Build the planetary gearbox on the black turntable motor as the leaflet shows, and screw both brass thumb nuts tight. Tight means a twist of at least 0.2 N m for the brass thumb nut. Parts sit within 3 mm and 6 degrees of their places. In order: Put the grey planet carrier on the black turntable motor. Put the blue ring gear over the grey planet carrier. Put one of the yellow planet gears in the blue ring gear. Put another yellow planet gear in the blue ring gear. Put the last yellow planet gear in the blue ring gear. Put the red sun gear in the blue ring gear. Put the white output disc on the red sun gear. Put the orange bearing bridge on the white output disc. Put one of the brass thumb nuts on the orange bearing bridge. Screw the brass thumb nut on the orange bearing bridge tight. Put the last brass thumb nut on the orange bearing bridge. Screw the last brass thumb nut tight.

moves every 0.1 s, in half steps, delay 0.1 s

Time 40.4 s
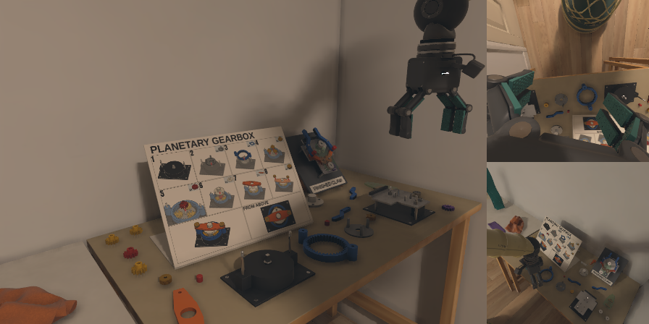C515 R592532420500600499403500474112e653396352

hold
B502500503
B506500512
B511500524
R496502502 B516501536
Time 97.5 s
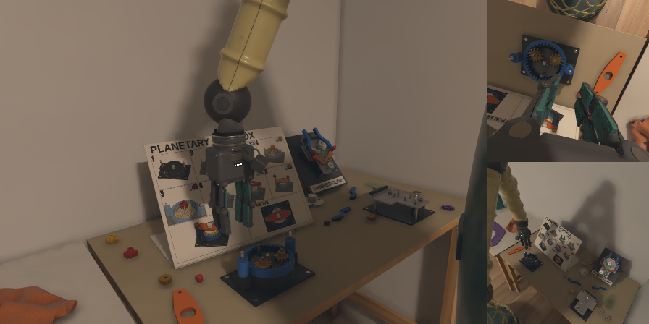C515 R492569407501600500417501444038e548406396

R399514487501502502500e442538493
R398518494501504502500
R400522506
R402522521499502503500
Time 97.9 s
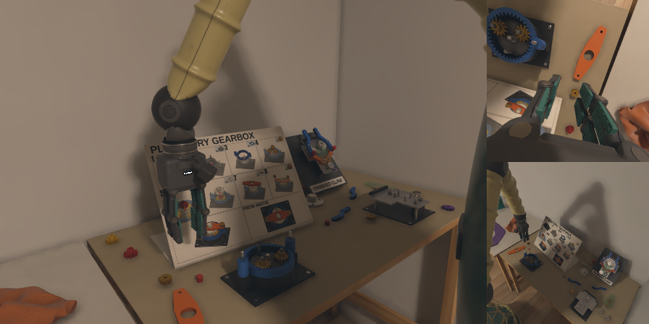C515 R470572404501600500416501447038e535414394

R407520536499504503500
R412520547501504502500
R418520557501504502500
R425522567
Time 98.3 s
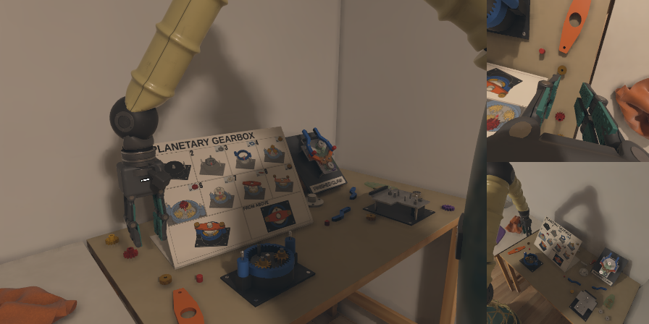C515 R449577411501600500414501449037e524426398

R432520577501502502500e473560547
R435520580501504502500e476562548
R438520581
R440522580501502502500
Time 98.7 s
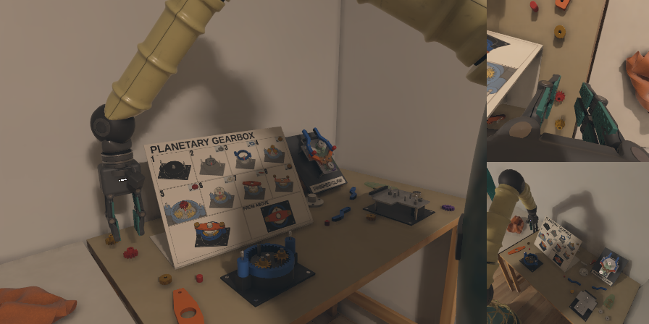C515 R431582430501600499413500451037e516444410

R441524582501504502500
R441526582
R445526576503502501500
R451524566503504501500
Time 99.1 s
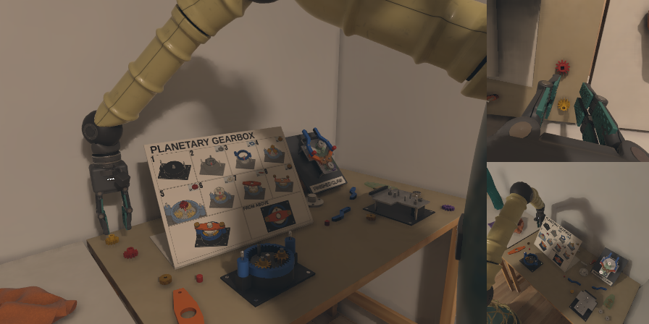C515 R418587447501600499412500453037e510461418

R466518546
R483512530
R493504514
hold
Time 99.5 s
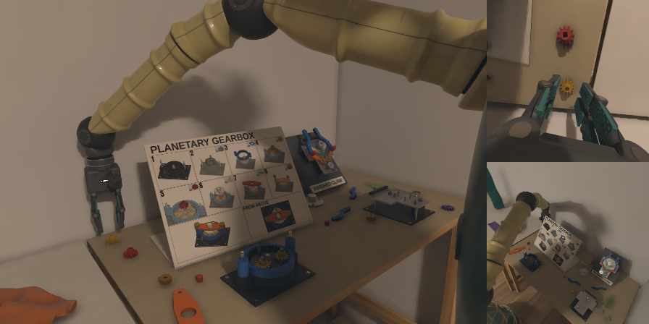C515 R412591456501600499411501454038e507470420

R500498500501500502500
hold
R500500500500500500488
R500510500
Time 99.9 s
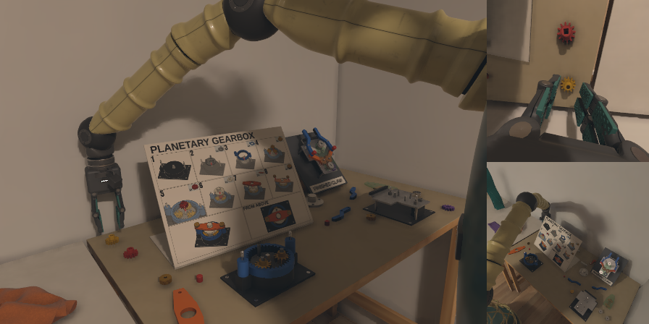C515 R411591456500600500411500454037e507470420

R500520500
R500530500
R500534500
R502526499
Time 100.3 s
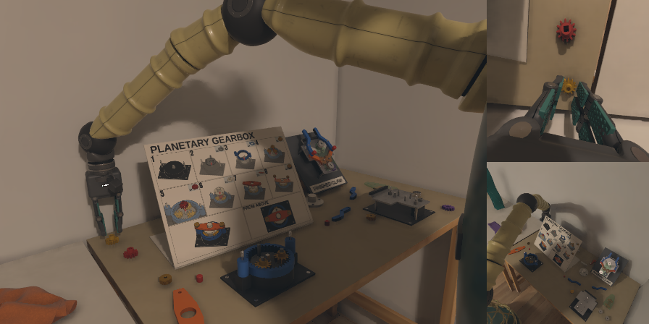C515 R411595457500600500411500454026e506473421

R500512500
hold
hold
R502500499500498500483
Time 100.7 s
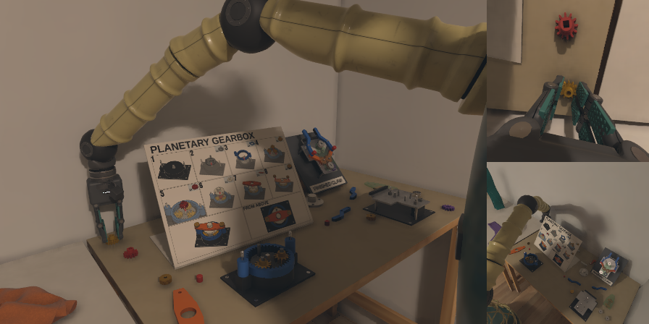C515 R411599457500600500411500454025e506475421

hold
hold
hold
hold
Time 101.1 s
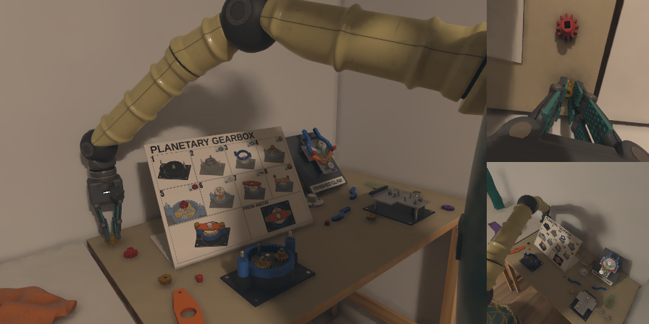C515 R412599457500600500412500453012e506475421

hold
R499486498
R499466498
R504438494e520454500
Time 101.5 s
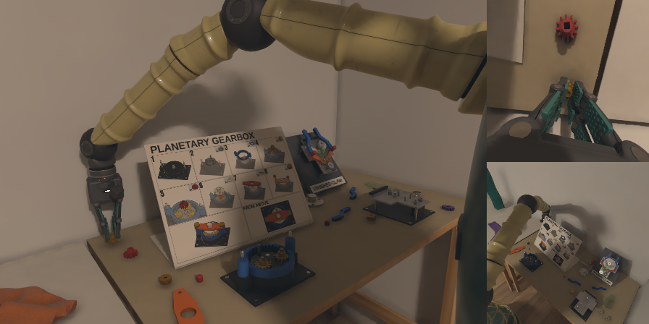C515 R411597457500600500412500453012e506474421

R510420489
R525424469500498500500
R539442447500496500500
R554456429
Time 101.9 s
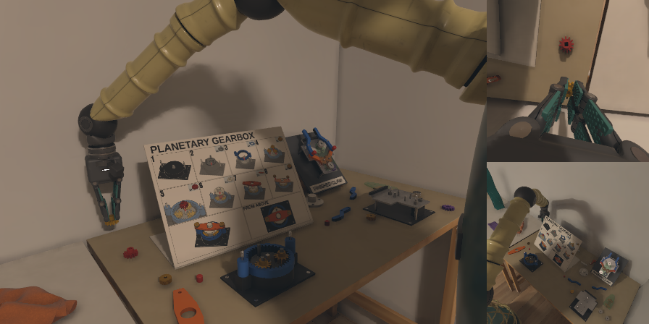C515 R415582451499600500412500452012e511461419

R560466420499496498500
R564474414499494498500
R566480413499494498500
R569484416499494498500e533436465
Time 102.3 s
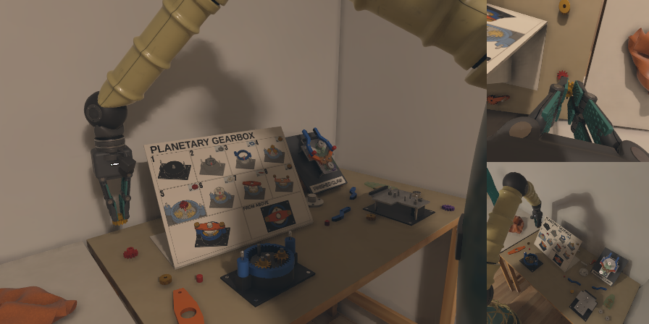C515 R428575434499600501414500449012e518442410

R573486418499494498500e534440469
R574486422497494499500
R579486427499494498500
R588486438499494498500
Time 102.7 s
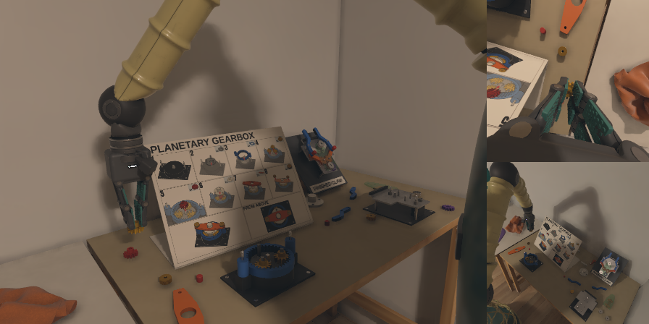C515 R447571414499600501416500445012e527424399

R597486453499494498500
R604484472499494498500
R605486489499494498500
R606486506499494498500
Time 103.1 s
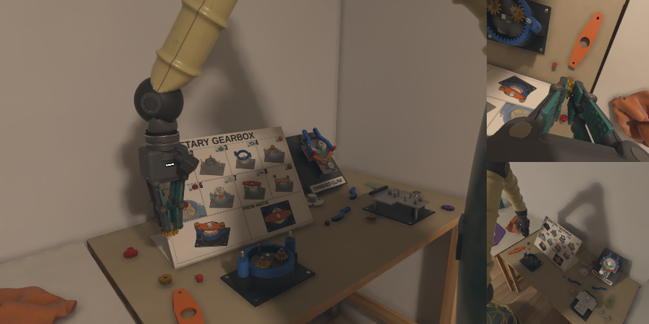C515 R469567407499600501419500441012e539412395

R607488522499494498500e568464528
R604494531499494498500
R601502538499496498500
R596516537499496498500
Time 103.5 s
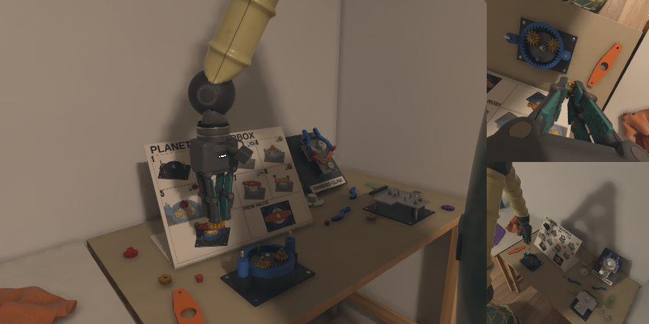C515 R490566411499600500421499438012e550406400

R589528536501494497500
R566548529
R540560519
R517552508
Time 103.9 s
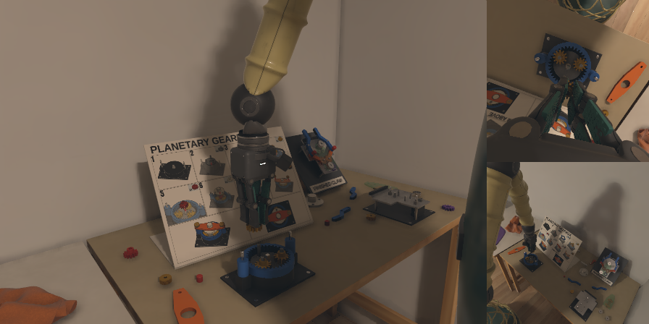C515 R507574418500600500423500436012e556405406

R504534500
R502516499
hold
hold
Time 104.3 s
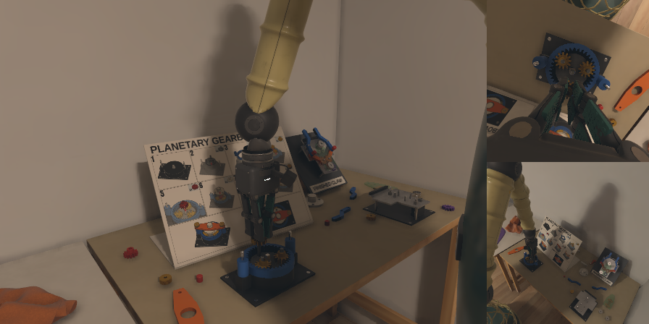C515 R508580419500600500423500436012e549410407

hold
R500500500500498500500
R501502502500494500500
R501504502
R500506500500498500500
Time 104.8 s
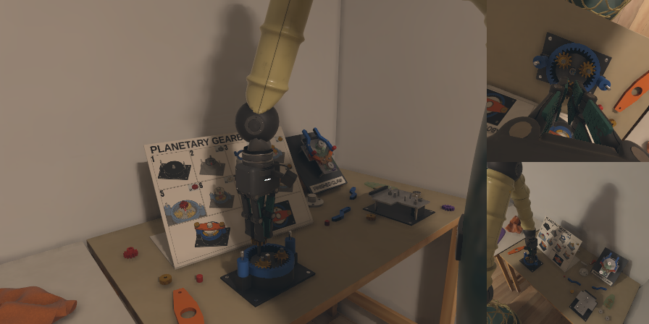C515 R508581419500600500425500434012e549410408

R499508498
R500510500
R500510500
R500512500
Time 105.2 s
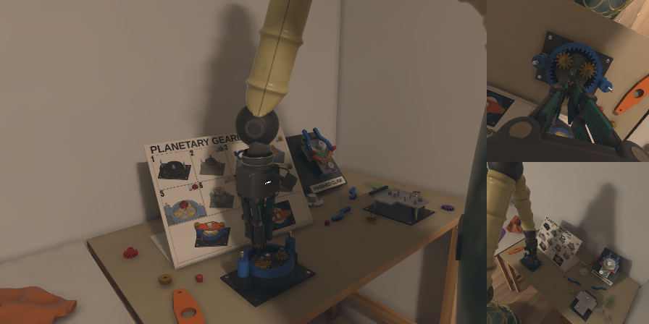C515 R508582419500600500425500434012e548411408

R502512499
R500510500
R500510500
R499510498
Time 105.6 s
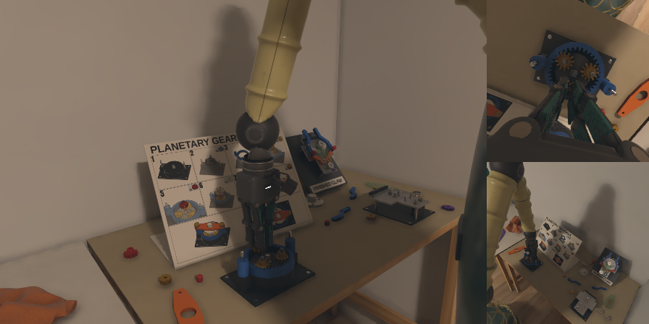C515 R508585419500600500425500434012e546413409

R499510498
R500512500
R500512500
R502510499
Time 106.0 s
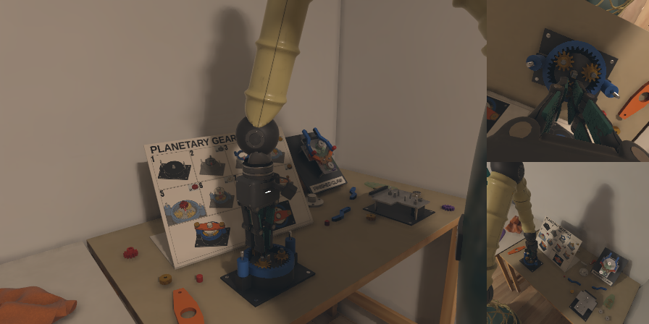C515 R508587419500600500425500434012e543415409

R500506500
hold
hold
R500500500
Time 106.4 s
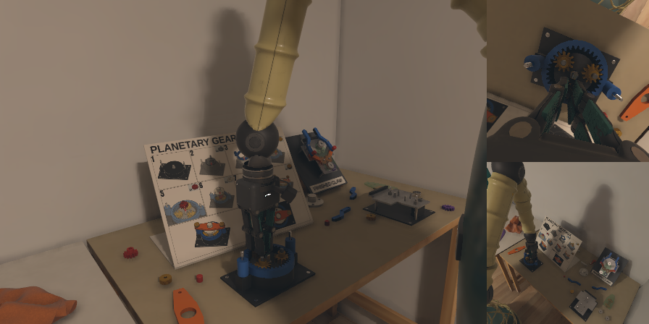C515 R508589419500600500425500434012e542416409

hold
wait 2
R500500500500500500514
R500500500500500500504
hold
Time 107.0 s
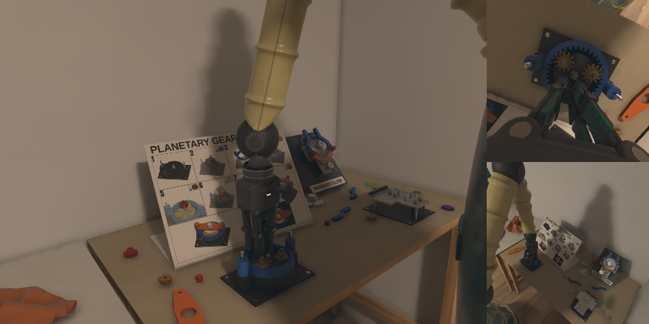C515 R508589419500600500425500434022e542416409

hold
hold
hold
R500488500
R499472498
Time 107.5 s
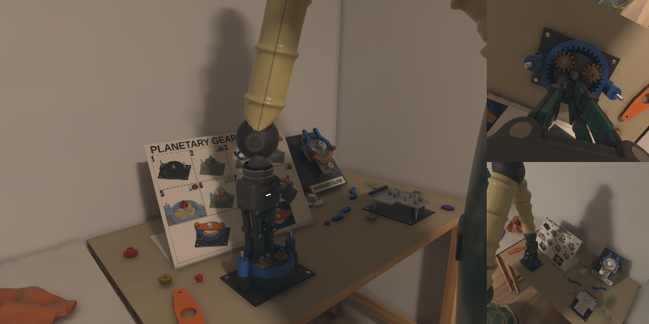C515 R508588419500600500425500434016e543415409

R498448496
R493430494500502500522
R474434487500504500500
R453450480500506500500
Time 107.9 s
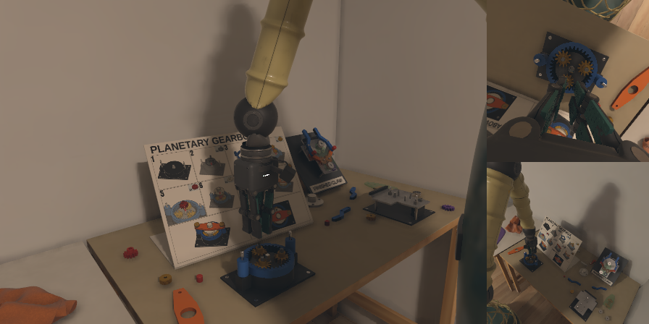C515 R507576418500600500424500434024e551409407

R428468471499508498500
R414484465499510498500
R408500463498512501500
R406512464498512501500e443530480
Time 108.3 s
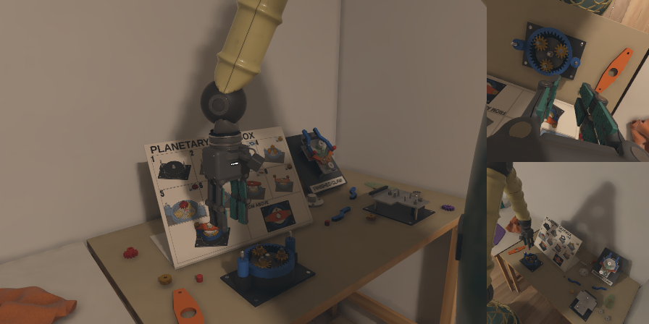C515 R490570412501600500420501440038e549407400

R404520473501512502500e439538482
R404526482501512502500e436544485
R404526493498510501500e439548492
R405526508498510501500e443550500
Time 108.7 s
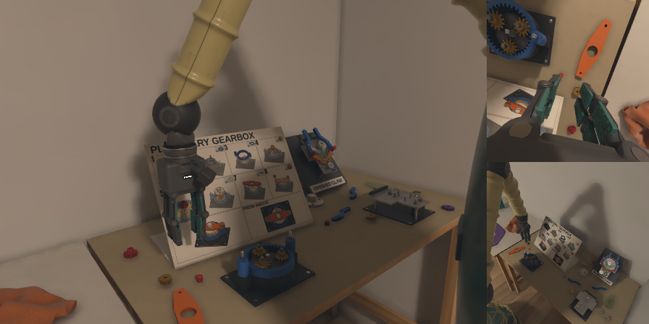C515 R469575407501600500415501447038e535415395

R408528524501512502500e447554509
R412526538501512502500e453556517
R421526554501510502500
R429526566501510502500
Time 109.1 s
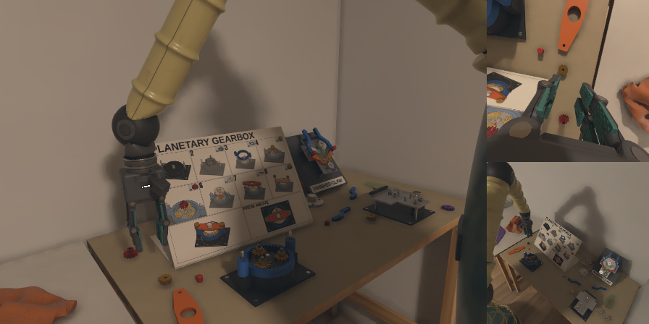C515 R449581413501600500411501455038e523427397

R436528576501512502500
R444530579501512502500
R450530573501510502500
R458526567502508504500
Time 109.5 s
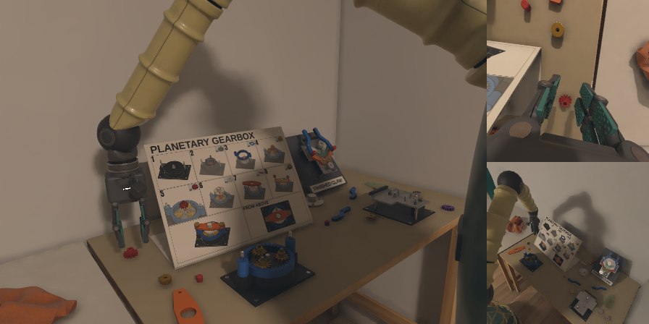C515 R435587429501600500407501462038e515441405

R471518548502506504500
R485510531501504502500
R495504513
R500502504
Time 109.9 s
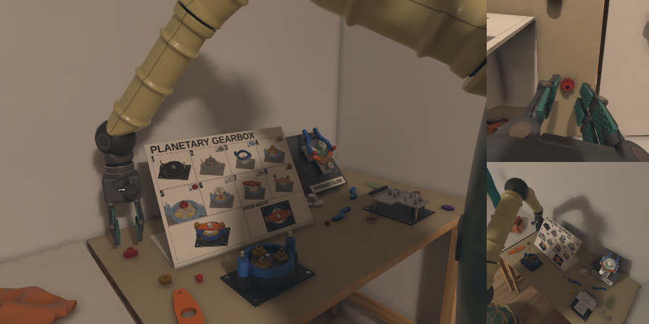C515 R430591439500600500406500466038e512450410

R500500500
hold
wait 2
R500510500500500500488
R500520500
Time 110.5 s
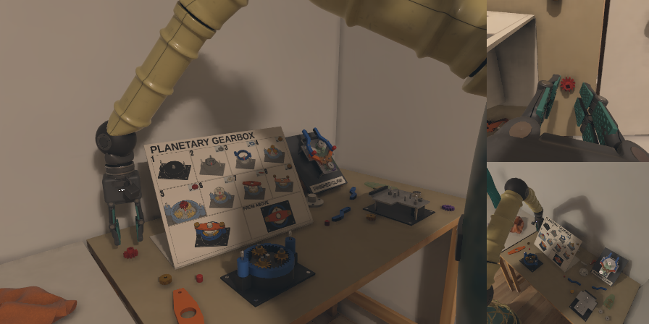C515 R430591439500600500406500466038e512450410

R500530500
R500532500
R502524499
R502514499
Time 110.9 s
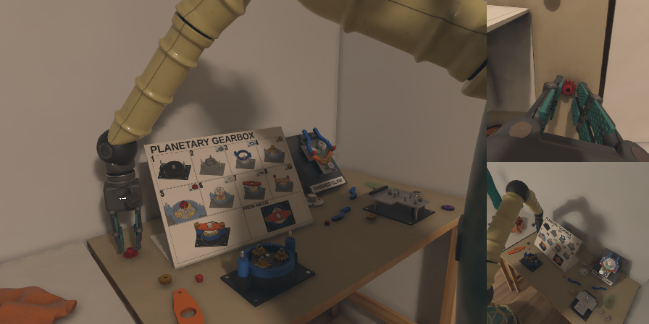C515 R430597439500600500406500466026e510454411

hold
hold
R500498500500498500483
hold
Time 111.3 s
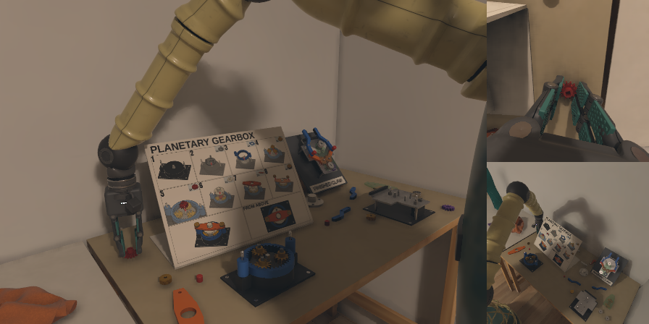C515 R430599439500600500406500466026e510455411

hold
hold
hold
hold
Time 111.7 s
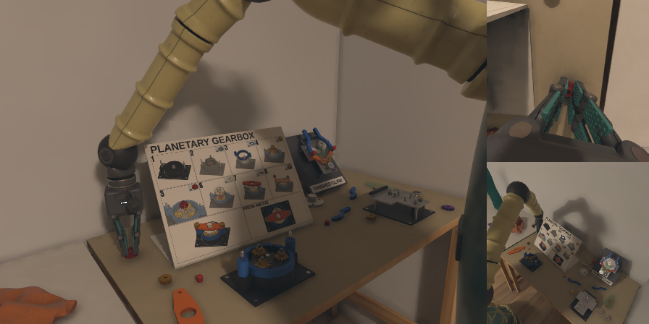C515 R430599439500600500406500465012e510455411

R500484500e506490504
R502466499e513476500
R504438494500498500500e521458493
R510422484500494500500e529444487
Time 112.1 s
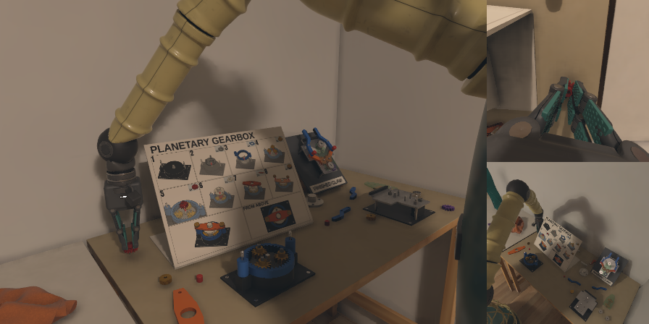C515 R430594439500600500406500465012e511452411

R521424464500486500500e534434482
R535442442500476500500e537434479
R547456430501468497500e538436476
R557466423501464497500
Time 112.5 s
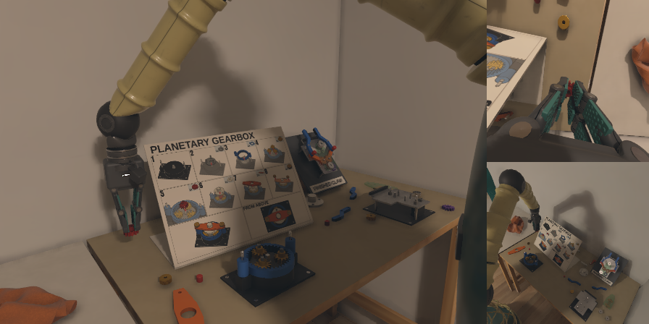C515 R436579429499600500412499452012e518438407

R562472423499462498500
R568476427499462498500
R575478437499462498500
R581480446499462498500
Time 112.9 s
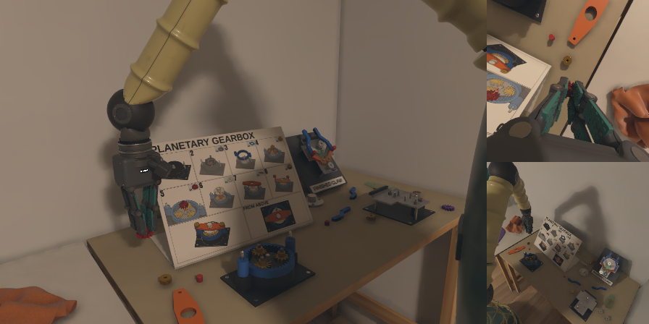C515 R452572411499600501432500427012e530422401

R589480459499462498500
R596480474499462498500
R598480488499462498500e570462532
R597482500499462498500e572466542
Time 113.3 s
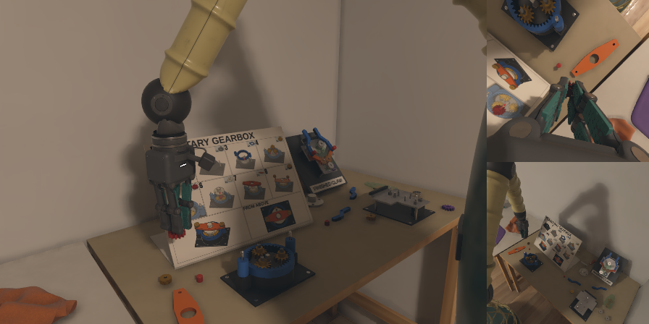C515 R470568405499600501453500412012e539414401

R598486512499462498500e571470540
R597490520498462496500
R596500522499464498500
R596510527501464497500
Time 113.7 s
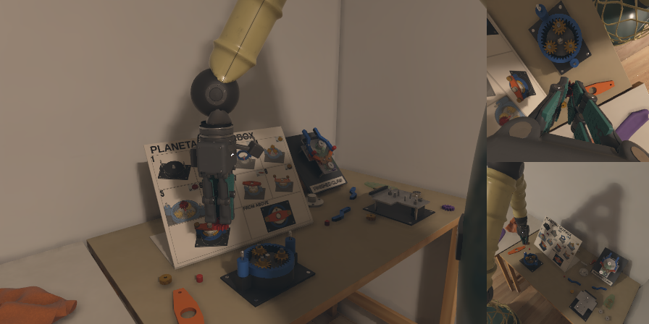C515 R491565407499600500480500402012e556407410

R590524525501464497500
R579536523501468497500
R554556517501478497500
R528568509500488500500
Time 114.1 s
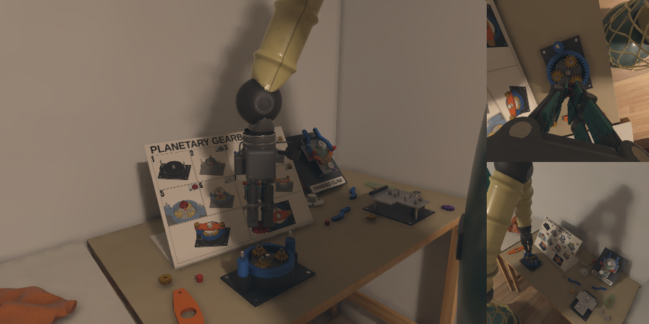C515 R510572412500600500506500400012e565406417

R510558502
R502536499502500499500
R502516499
hold
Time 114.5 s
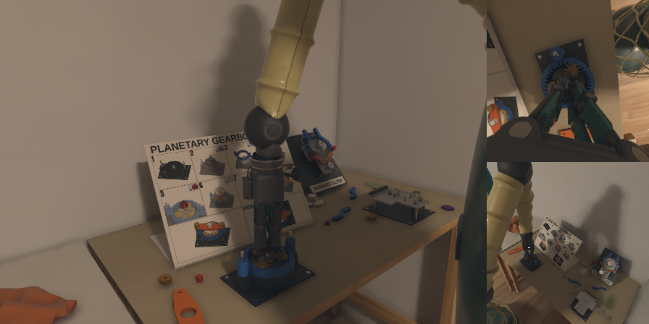C515 R513583413500600500509500400012e553412416

hold
hold
R508500518500502500500
R514500535500504500500
R512500541500504500500e525506535
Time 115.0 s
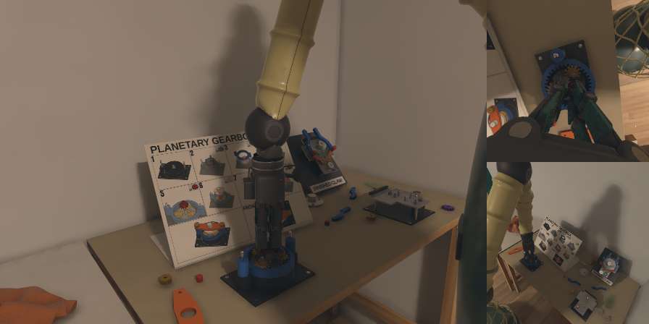C515 R513583414500600500508500400012e554412417

R504500533
R493500523
R487500515
R490500507
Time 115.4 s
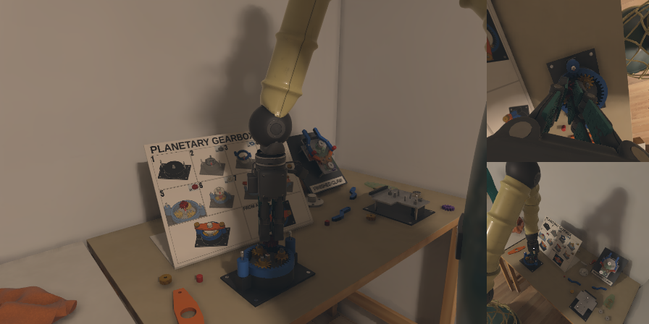C515 R514583422500600500506500400011e558414424

hold
hold
hold
R499498498
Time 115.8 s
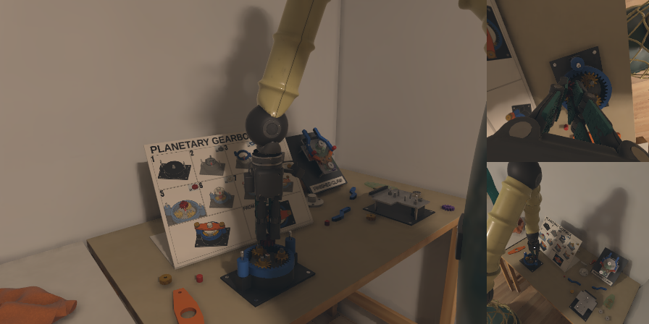C515 R513583422500600500506500400011e558414424

R497500497
R496500495
R496500495
R497498497
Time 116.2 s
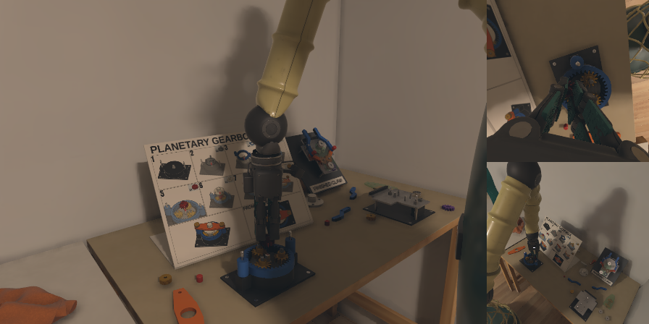C515 R512583422500600500506500400011e558414423

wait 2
R500500500
hold
R501500502
R504500505
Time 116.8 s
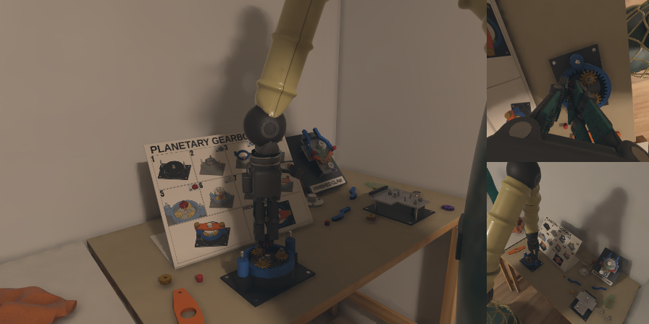C515 R512583422500600500506500400011e558414423

R511500499
R515500489
R512498479
R503500472
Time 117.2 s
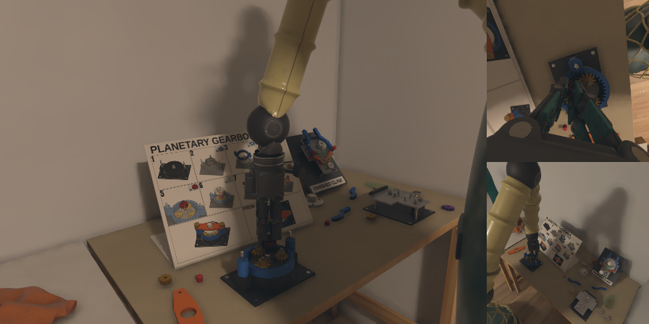C515 R514583421500600500507500400011e558413423

R494500468
R488500464
R489500470
hold
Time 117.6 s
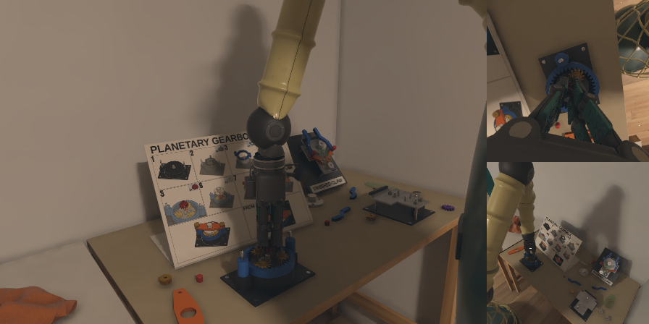C515 R513583414500600501507501400011e553412415

hold
R500500500498500501500
hold
hold
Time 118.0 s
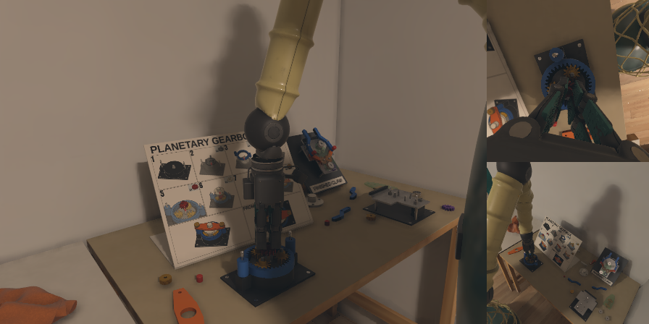C515 R512583413500600500506500400011e553412416

hold
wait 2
R499502498
R499504498
R500506500
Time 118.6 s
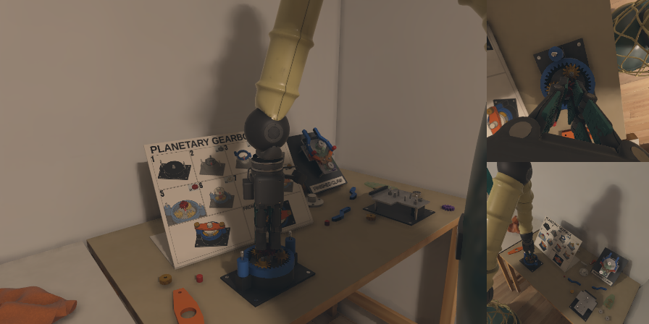C515 R512584413500600500506500400011e552412416

R500508500
R500508500
R500506500500508500500
R500504500500514500500
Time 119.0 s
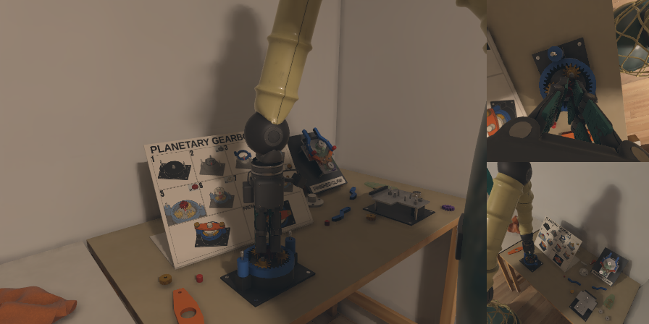C515 R512585413500600500506500400011e551413416

R500504500
R500506500
R500506500500490500500
R500506500500482500500
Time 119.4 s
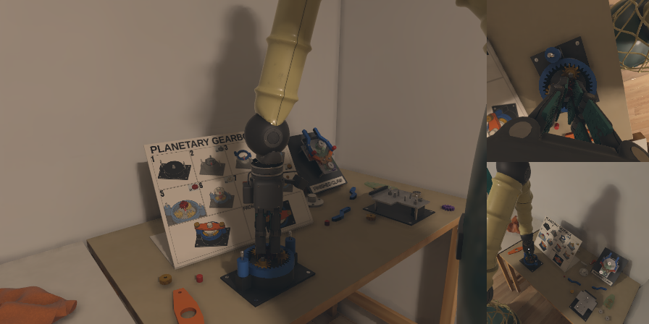C515 R512586413500600500501500400011e550413415

R499506498
R499504498502500499500
R500502500502504499500
hold
